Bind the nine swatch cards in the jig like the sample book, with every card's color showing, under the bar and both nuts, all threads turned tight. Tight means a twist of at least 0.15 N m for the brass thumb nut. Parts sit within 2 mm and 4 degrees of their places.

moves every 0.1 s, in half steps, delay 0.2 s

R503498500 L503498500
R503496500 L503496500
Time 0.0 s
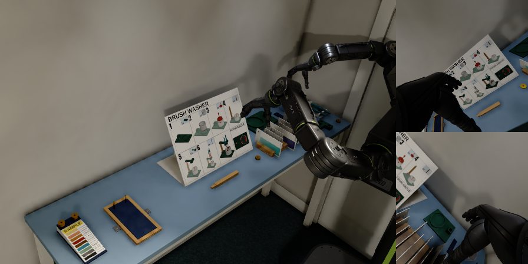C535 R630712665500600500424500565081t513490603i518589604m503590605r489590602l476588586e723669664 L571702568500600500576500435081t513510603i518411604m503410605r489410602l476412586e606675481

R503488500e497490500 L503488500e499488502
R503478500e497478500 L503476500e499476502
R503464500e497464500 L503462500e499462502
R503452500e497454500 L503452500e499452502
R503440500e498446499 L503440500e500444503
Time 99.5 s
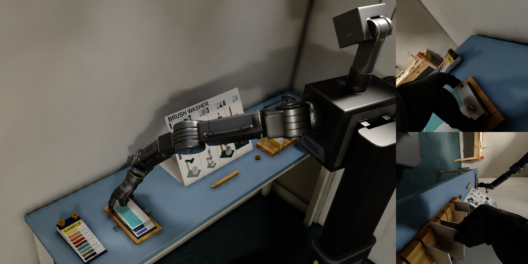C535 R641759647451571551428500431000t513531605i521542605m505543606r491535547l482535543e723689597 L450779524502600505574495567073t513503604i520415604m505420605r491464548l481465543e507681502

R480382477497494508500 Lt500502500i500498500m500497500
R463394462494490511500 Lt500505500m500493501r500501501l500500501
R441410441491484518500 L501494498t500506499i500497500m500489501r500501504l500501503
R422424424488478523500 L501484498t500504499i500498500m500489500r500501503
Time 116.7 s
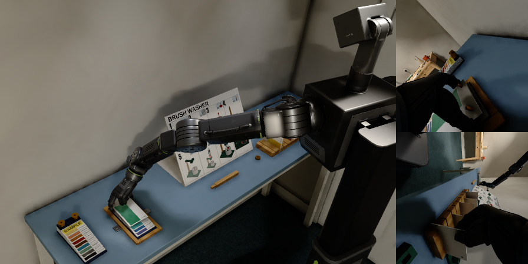C535 R657767664451571551428500430000t512533604i520544605m505544605r492534549l482533544e714696600 L450779524504600495573500568073t513505604i519418604m505421605r491464547l481465543e509683508

hold
R501492498 Lt501494501i500505501m500501500
R501484498 Lt500499500i500501500m500501500
R501464498 Lt500501500i500499500m500499500
R501444498 Lt500501500i500499500m500498500
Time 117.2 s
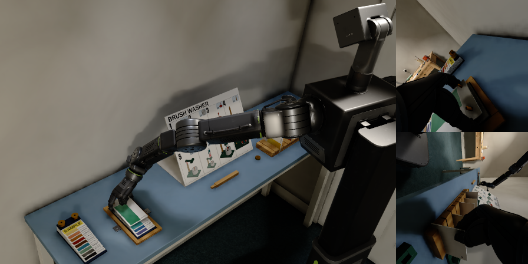C535 R657767664451571551428500430000t512533604i520544605m505544605r492535548l482534543e714696600 L450779524504600495573500568073t513505604i519418604m505421605r491464547l481465543e509683508

R501416498499502502500 Lt500502500i500498500m500497500
R500394497 Lt500502500i500498500m500496500
R494378491499500502500 Lt501504499i500493499m500489500r500501502l500501502
R488376483499498504500 Lm500490500r500502503l500501503
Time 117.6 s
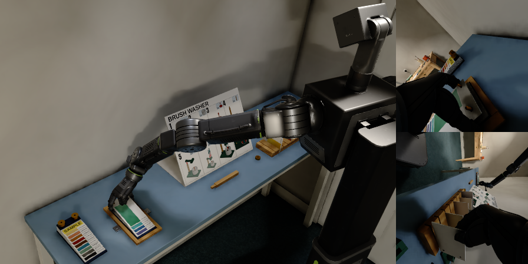C535 R657759664451571551428500431000t512533604i520544605m505544605r492535548l482534543e719691600 L450779524504600495573500568078t512508604i519415604m505420605r491464547l481465543e509683508

R468388466497494508500 L501488498i500498500m500494500r500502506l501502505
R448406446494490511500 L501472498t499500500m500499500r500500504l501500503
R422426424492486514500 L506446499503500500500t500499500r500500502l500500503
R403442405490482517500 L513426502505500496500r500500502l500500501
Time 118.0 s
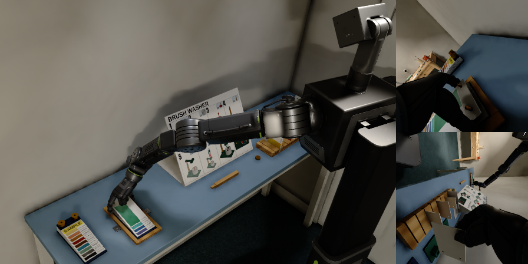C535 R656741663450571551428499431000t512533604i520544605m505544605r492535548l482534543e727679598 L450779524504600495573500568081t513511603i519409603m505410605r491465549l481466545e509683508

R392450394490480520500 L534414508514498491500l500500501
R388454389489480522500 L557414517524496485500l501500501
R386456388488480523500 L590426530538494479500r500500502
R386458388488480523500 L616440539549494471500
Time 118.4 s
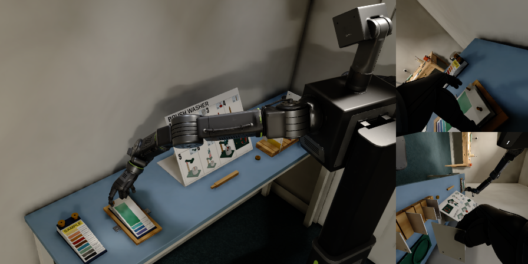C535 R643729650442569543434490426000t512533604i520544605m505544605r492535548l482534543e729676598 L451770525505600497573499568081t513510603i519410604m505410605r491466553l481466548e505674500

R384462391489480522500t500509497r500501499l500501500 L634452545557492467500l500501501
R382466394487480520500 L643456549561490465500
R374472398488482519500 L645458553562490464500
R367478404490484517500 L643458556562490464500
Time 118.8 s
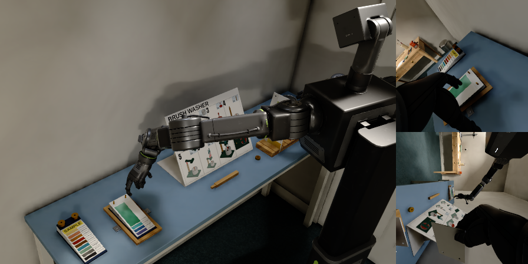C535 R621720629428563530446477419000t512533604i520544605m505544605r492535548l482534543e725680599 L469757532518596523569471567081t513511603i519411604m505410605r491466555l482467549e505664483

R361486409492486517500 L637454564559492464500
R356490412492486517500 L628448573555492466500
R355494414492486517500 L617436584548494469500
R355494417492486514500 L607428595543494472500
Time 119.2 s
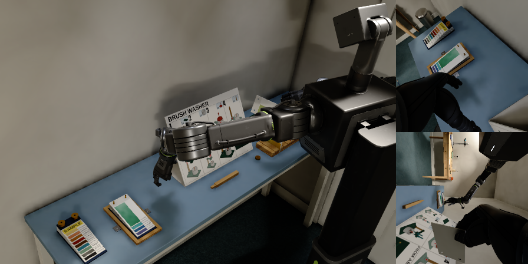C535 R602717614421558520455468417000t512533604i520544605m505544606r492535547l482535543e713690605 L490751541531580551558441556081t513511603i519411604m505410605r491466555l482467550e509661470

R364496421493488512500 L599422601541494475500
R379496428494488511500 L595420606540494477500
R407498443496492509500 L594420608538494479500
R437498461497494508500 L594420608537494478500e480502550
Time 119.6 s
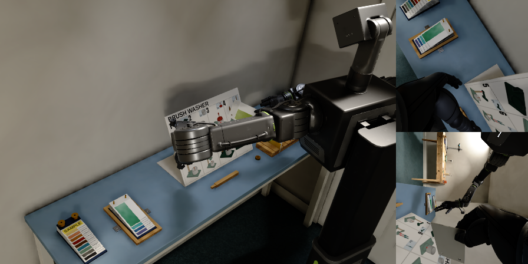C535 R577716600415551511465460415000t512533604i520544605m505544606r492535547l482535543e692700609 L509740556540557572545419539081t513511603i519411604m505410605r491466555l482467550e509660469

R467498478 L589424601536496479500
L580432590530496483500
L561448568524498485500
L543464547517498490500
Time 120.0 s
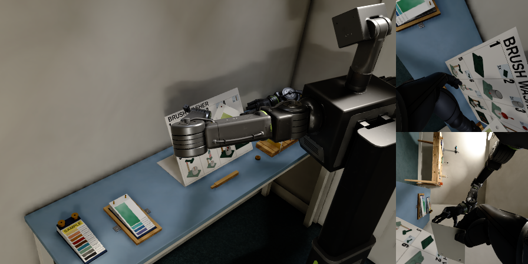C535 R561715590412547505471456415000t512533604i520545605m505544606r492535547l482535543e679704609 L526724577543532584532407520081t513511603i519411604m505410605r491466555l482467550e507661476

L524480525
hold
L506496502
hold
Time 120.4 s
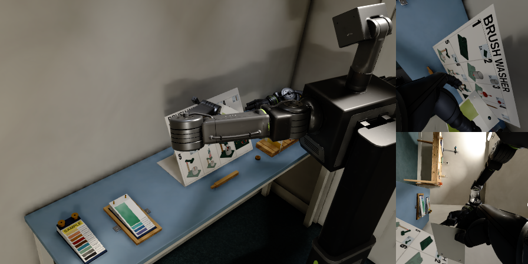C535 R561715590412547505472456415000t512533604i520545605m505544606r492535547l482535543e679704609 L534717586543521588526404510081t513511603i519411604m505410605r491466555l482467550e505661482

hold
hold
hold
hold
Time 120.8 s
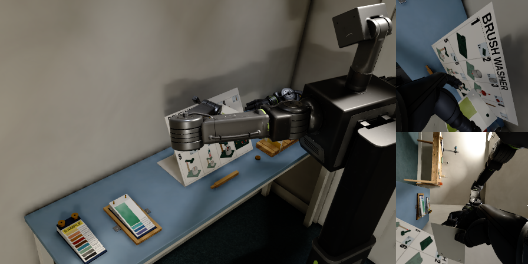C535 R561715590412547505472456415000t512533604i520544605m505544606r492535547l482535543e679704609 L534717587543519588525404509081t513511603i519411604m505410605r491466555l482467550e505661482

hold
hold
hold
Rt500508497m499494497r499501500
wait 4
L506500505500500497500
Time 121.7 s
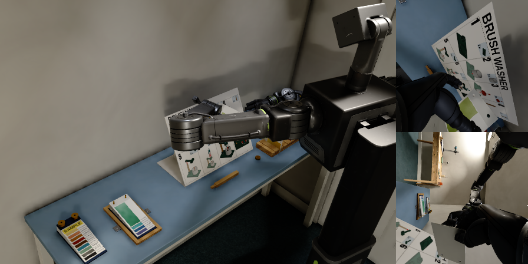C535 R561715590412547505472456415000t512533604i520544605m504544605r491536547l482535543e679704609 L534717587543519588525404509081t513511603i519411604m505410605r491466555l482467550e505661482

L509502512
L513506522496500495500
L519510532496500495500
L521510538495500496500
L524508538494498498500
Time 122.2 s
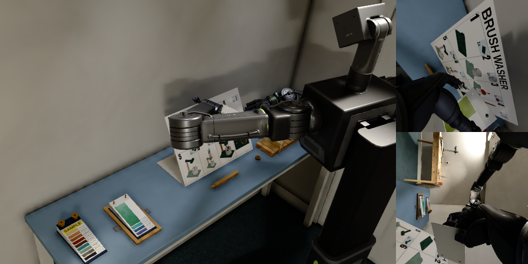C535 R561715590412547505472456415000t512533604i520544605m504544605r491536547l482535543e679704609 L535717590544519588523403510081t513511603i519411604m505410605r491466555l482467550e505662484

R506498499 L520504533489498502500
L518502526485498506500e497492555
L513498520480496510500e498488553
L510496513479496512500
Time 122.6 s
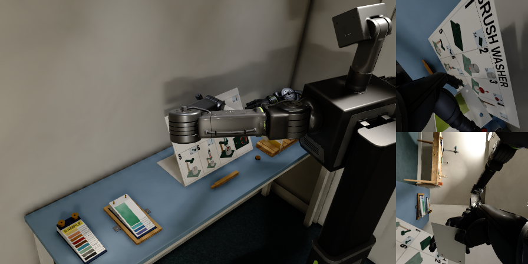C535 R561715590412547505472456415000t512533604i520544605m504544605r491536547l482535543e679704609 L539719596543523587522404515081t513511603i519411604m505410605r491466555l482467550e504663493

L508494509482496511500
R501500498 L506496505487498508500
L506496502
hold
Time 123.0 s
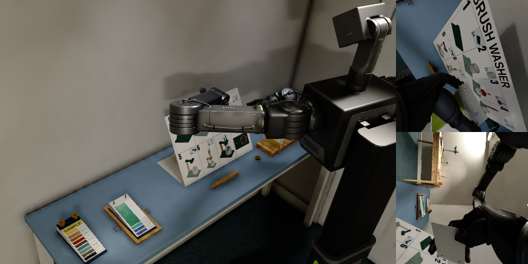C535 R561715590412547505472456415000t512533604i520544605m504544605r491536547l482535543e679704609 L540719598540535585527407526081t513511603i519411604m505410605r491466555l482467550e503661500

L503498500499500502500
hold
hold
hold
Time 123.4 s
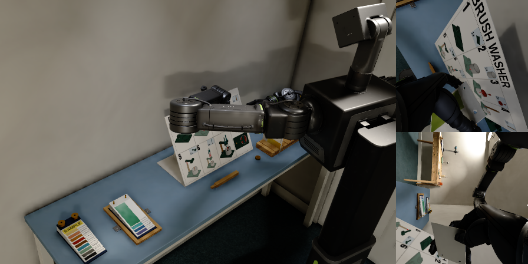C535 R561715590412547505472456415000t512533604i520544605m504544605r491536547l482535543e679704609 L540719599539537584528408528081t513511603i519411604m505410605r491466556l482467550e503661502

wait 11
Rt499508497
L504498498500502500500
L504498501499504502500
hold
L504498501496504502500
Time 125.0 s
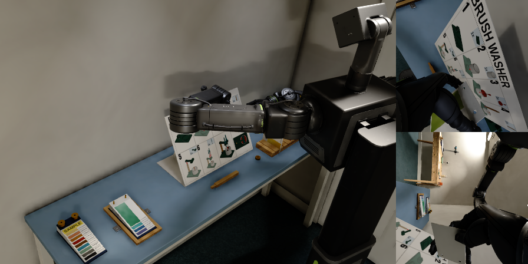C535 R561715590412547505472456415000t511533604i520544605m504544605r491536547l482535543e679704609 L540719599540538584529408528081t513511603i519411604m505410605r491466555l482467550e503661502

L504498501
hold
hold
hold
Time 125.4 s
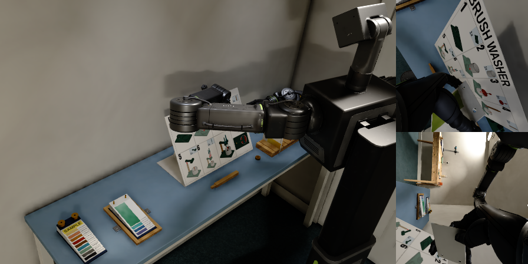C535 R561715590412547505472456415000t511533604i520544605m504544605r491536547l482535543e679704609 L541719599541539582530409529081t513511603i519411604m505410605r491466556l482467550e504661503

Lt499491502i500507502m500503501
Lt499489501i500510501m500509500
Lt500490501m500511500
Lt500496501i500502501m500499500
Lt500492502i500504502m500497501r500500498l501500499
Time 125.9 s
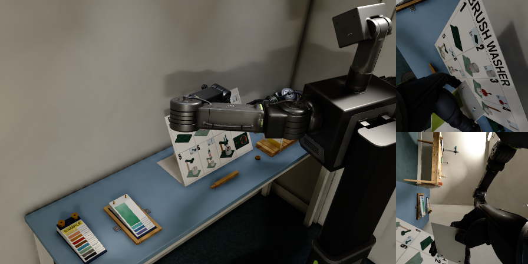C535 R561715590412547505472456415000t511533604i520544605m504544605r491536547l482535543e679704609 L541719599541540582530409529079t513505604i519415605m505413606r491466555l482467550e504661504

Lt500491502i500505502l501500498
Lt500490501i500508501m500502500r500500497
Ll501500498
Li500507501r500500498l501500498
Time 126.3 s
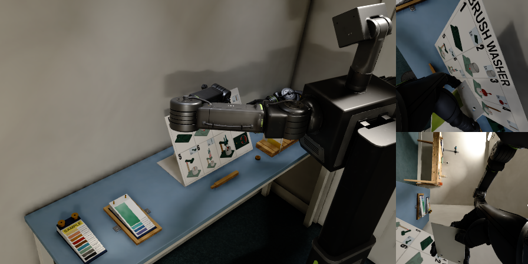C535 R561715590412547505472456415000t511533604i520544605m504544605r491536547l482535543e679704609 L541719599541540582530409529077t513504604i520414605m505414606r491466554l482467549e504661504

Lr500500498
Lr500500498l500500498
hold
Lr500500498
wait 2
Rt500504499i499498500m500497499 Lr500499499l500499499
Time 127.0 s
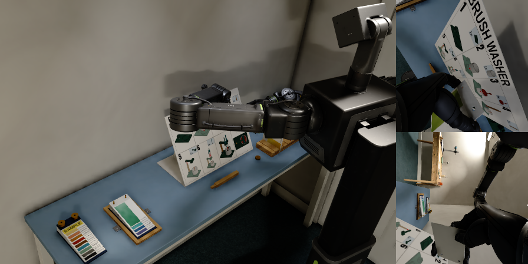C535 R561715590412547505472456415000t511533604i520544605m504544605r491536547l482535543e679704609 L541719599541540582530409529075t513503604i520415605m505416606r492466550l482467545e504661504

Rt499500500i500499500m500499500
Rt500499500i500501500m500501500
Rt500499500i500502500m500502500
Rt500498500i500503500m500503500
Rt500497500i500503500m500503500 Lr500499499l500499499
Rt501492500i500509500m500509500r500498502l500500501
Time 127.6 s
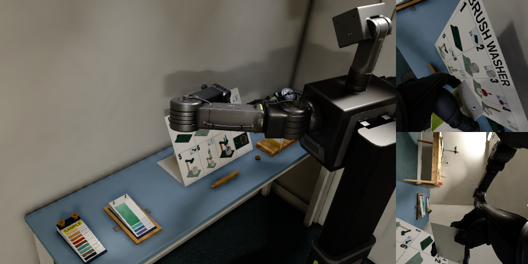C535 R561715590412547505472456415002t511531605i520546606m504545606r491536547l482535543e679704609 L541719599541540582530409529075t513503604i520415604m505416606r492465549l482466544e504661504

Rt501494500r500498503l501498503
Rr500498506l501498504
Rm501503500l500499502
Rr500499503l500500501
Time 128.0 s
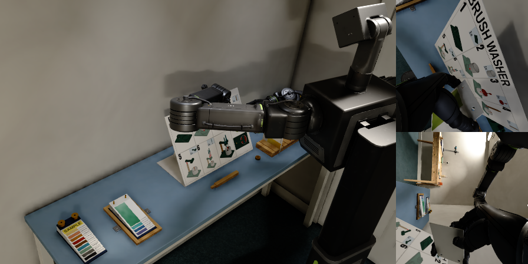C535 R561715590412547505472456415016t512525605i520554606m505553606r491534549l482534545e679704609 L541719599541540582530409529075t512503604i520415604m505416606r492465548l482465543e504661504

Rr500500502l500500501
Lt502492501
Rr500500502l500500501
Rl500500501
Rr500500501l500500501
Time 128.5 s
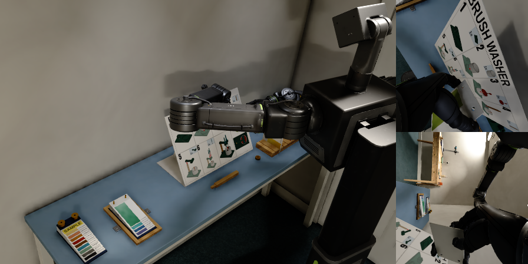C535 R561715590412547505472456415019t512524605i520555606m505555606r491534554l482533548e679704609 L541719599541540582530409529075t512503604i520415604m505416606r492465548l482465543e504661504

R504498498l501500501
Rl501500501
R511494498
R521488498l500500501
R539482501 L501498498
R558480509501502498500 L501500496
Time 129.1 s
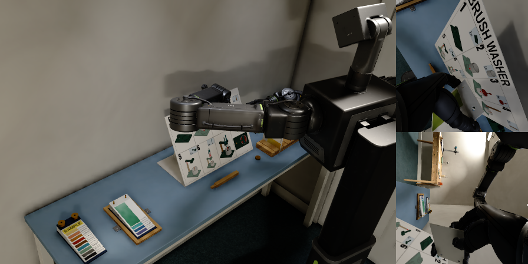C535 R561715590412547505472456415019t512524605i520555606m505555606r491533555l482533549e679704609 L541719599541540582530409529075t513503604i520415604m505416606r492465548l482465543e504661504

R582482524502504497500 L492506484498500503500
R601490545505508494500 L480514467494502505500
R615500563506510489500 L462526444490502507500
R625510580508512486500 L444540421484504511500
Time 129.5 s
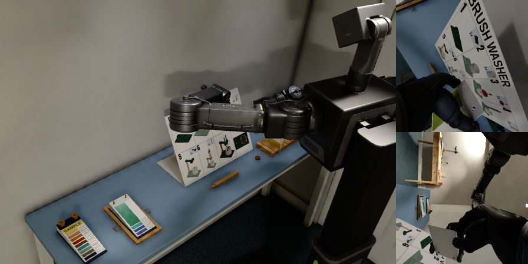C535 R569712592412548507470457415019t512524605i520555606m505555606r491533555l482533550e688701610 L540719598541540582530409529075t513503604i520415604m505416606r492465548l482465543e503661503

R629516591509514484500 L430550400480504513500
R629522594509514484500 L419556387478506513500
R620538590512518481500 L416560382475506514500
R606560579514522475500 L414560381475506514500
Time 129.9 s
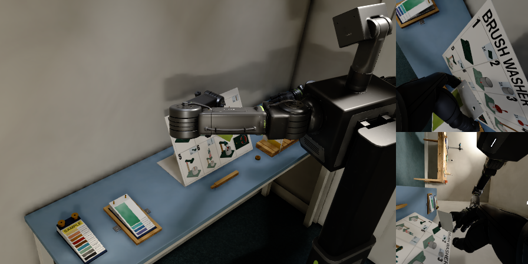C535 R590713605417553514462463416019t512524605i520555606m505555606r491533555l482533550e707693607 L531726587540548578536414535075t513503604i520415604m505416606r492465548l482465543e504661493

R584588565517528470500 L413562383475504516500
R563616552519532464500 L411562381475504516500
R547632537522534464500 L410562383474504518500
R534634528520532467500 L405558387471506518500
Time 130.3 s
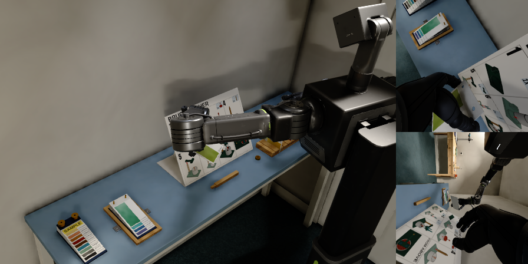C535 R608723619426562528448475419019t512524605i520555606m505555606r491533555l482533550e719686602 L517736567538562569544422545075t513503604i520415604m505416606r492465548l482465543e506661479

R524622518516524475500 L398552396466508522500i499508502
R514602511510516483500 L389548405462508524500
R509578504506508489500 L381544416457508528500
R506552502 L375542424453510530500e485506541
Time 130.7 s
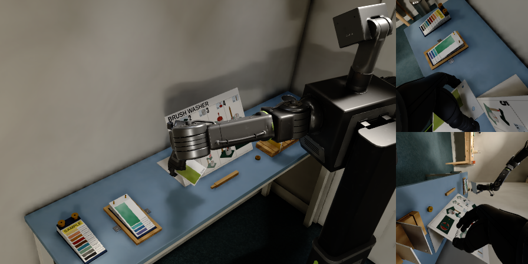C535 R615745626446570547431495428019t512524605i520555606m505555606r491533555l482533550e719686602 L500747547533576556553436555075t513503604i520415604m505416606r492465548l482465543e508661471

R503530500501502498500 L371538429449510532500e483512560
R503514500 L367536431449510535500
L375538434450510533500
L389544442456510529500
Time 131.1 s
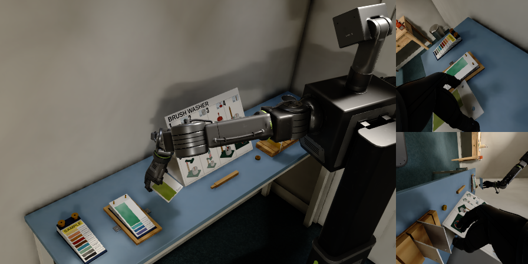C535 R616756627451571551428500430019t512524605i520555606m505555606r491533555l482533550e716690602 L479755533523592533565460565075t513503604i520415605m505416606r492465548l482465543e507662476

L411548456465508524500
L437550471476506519500
L463548482
L485540494494502508500
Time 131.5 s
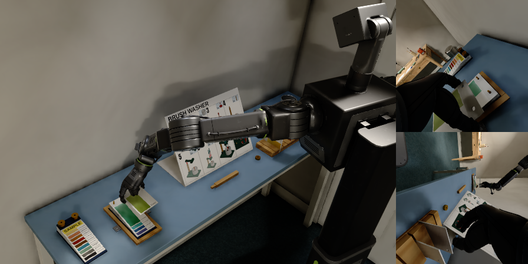C535 R616757626451571551428500431019t512524605i520555606m505555606r491533555l482533550e716690602 L459763521509599507572489568075t513503604i520415605m505416606r492465548l482465543e505667487

L496528499
hold
L502506501
hold
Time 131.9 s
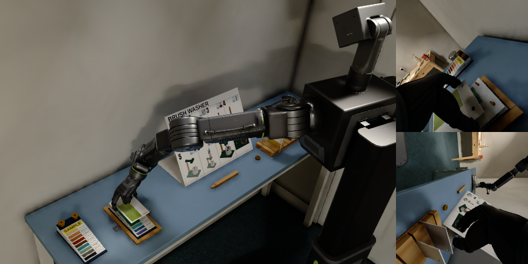C535 R616757627451571551428500431019t512524605i520555606m505555606r491533555l482533550e716690602 L454770519504600501574497567075t513503604i520415605m505416606r492465548l482465543e505672494

hold
hold
hold
hold
hold
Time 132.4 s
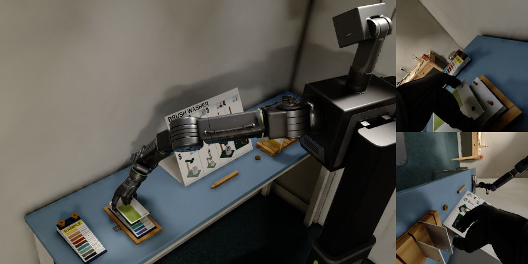C535 R616757627451571551428500431019t512524605i520555606m505555606r491533555l482533550e716690602 L454772519503600500574497567075t513503604i520415605m505416606r492465548l482465543e505673495

hold
Lt500492501
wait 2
R501504498 L499498502
R500512500 L495498506498500499500
R499524502 L489500514496500499500
R500536503 L484500521496500499500
R500542500 L485502524496500499500
R500542500 L486502522496500499500
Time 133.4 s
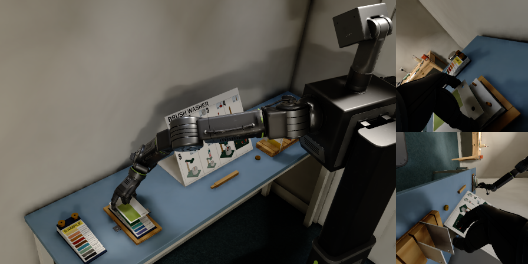C535 R616758627451570551428500431019t512524605i520555606m505555606r491533555l482533550e715692602 L453772520504600500574497567075t513503604i520415605m505416606r492465548l482465543e505673496

R503534500501502498500 L492502514
R501522498 L497502508
R503512500 L499502502
R502504497500500500500 L500504500
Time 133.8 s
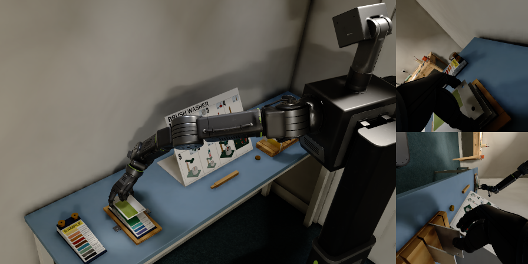C535 R615765627451571551428500431019t512524605i520555606m505555606r491533555l482533550e713697600 L451773524505600497574498567075t513503604i520415605m505416606r492465548l482465543e506676502

L501504498
L503506500
L503506500
L503506500
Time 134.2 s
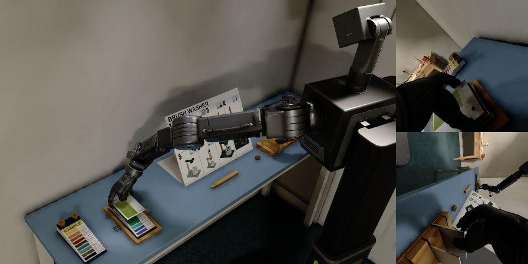C535 R615767627451571551428500431019t512524605i520555606m505555606r491533555l482533550e713697600 L450773524505600497574499567075t513503604i520415605m505416606r492465548l482465543e506677503

hold
L501502498
hold
hold
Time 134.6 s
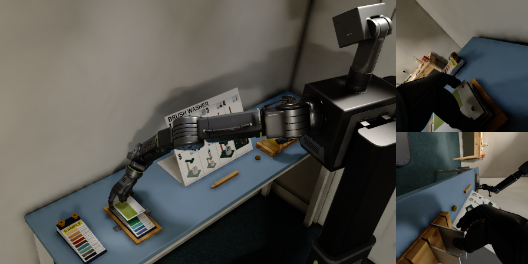C535 R615767627451571551428500431019t512524605i520555606m505555606r491533555l482533550e713697600 L450775524505600497574499567075t513503604i520415605m505416606r492465548l482465543e507678504

hold
Rt500503500i500496500m500496500 L503500500t500491501i499510502m501501500
Rt500505500i500494500m500494500 L503502500t500490501
Rt500505500i500494500m500494500 L503506500r500499499
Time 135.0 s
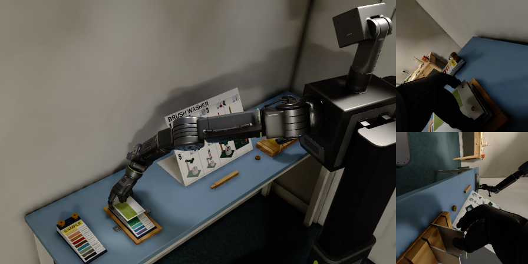C535 R615767627451571551428500431019t512524605i520555606m505555606r491533555l482533550e713697600 L450775524505600497574499567075t513503604i520415605m505416606r492465548l482465543e507679504

Rt500505500i500493499m500494499 L503510500i499509501
Rt500505500i500493500m500494500 L503512500
Rt500505500i500494500m500494500 L502512497
Rt500505500i500495500m500495500 L502510497
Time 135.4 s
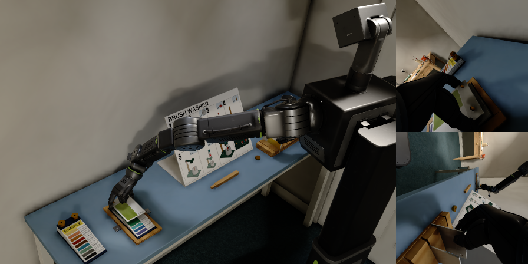C535 R615767627451571551428500431005t512530605i520547605m505548605r491533555l482533550e713697600 L450776524505600497574499567075t512503604i519415605m506417606r492464547l482465543e507680505

Rt500502499i500497499m500498499
Rt501506498i499496499m499497498r500500499
Rt502510496i498495498m499496497r500500497l501500498 L503500500
Rt502511496i499497498
